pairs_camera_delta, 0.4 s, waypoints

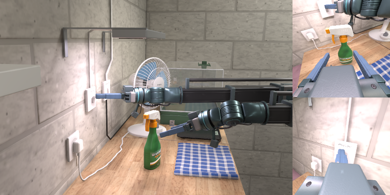R -184 -5 1087, -95 1 -32, -32 -19 93, 0. L 83 124 1018, -80 31 52, 51 -12 85, 80. Camera 487, 1 -98 -20

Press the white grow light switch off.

R: position x=-11 y=-1 z=-3 grip=+1 | L: position x=+0 y=-1 z=+0 rotation rx=+0.0 ry=+0.0 rz=-0.1
